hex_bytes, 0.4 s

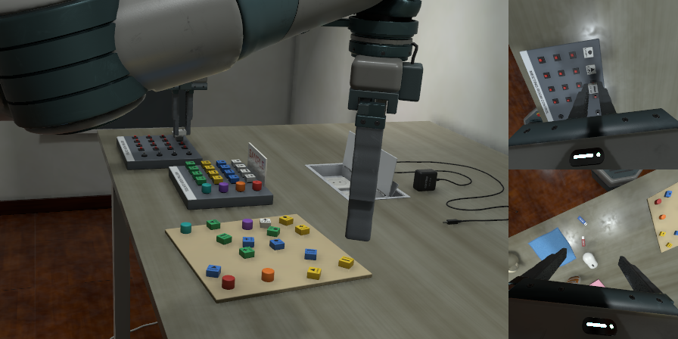R 133 251 672, 0 100 0, 21 0 98, 128. L -179 466 1770, 0 100 0, 95 0 30, 22. Base. Camera 534, 2 31 95, 100 -5 0

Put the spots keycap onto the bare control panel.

8008008008008008000008117FE8BE800800800FF2800800800
